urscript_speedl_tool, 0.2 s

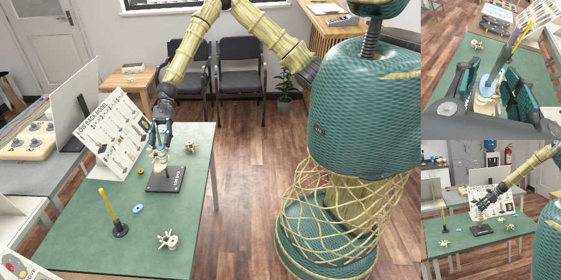R -252 642 864, -12 55 -83, -99 0 15, 48. Base. Camera 860, -5 60 80, 100 8 0

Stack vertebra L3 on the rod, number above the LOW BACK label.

speedl(in_tool([-0.005, 0.001, -0.130, 0.01, -0.06, 0.02]), a=5)
rq_move(53)
set_base([0.000, 0.000, 0.00])
